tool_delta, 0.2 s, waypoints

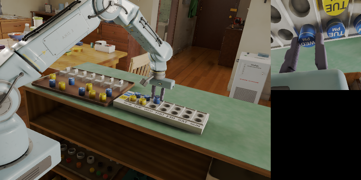R 119 407 909, 0 100 1, -89 0 46, 29. Base. Camera 469, 3 39 92, 100 -8 0

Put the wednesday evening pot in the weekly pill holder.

R500500511500500500496
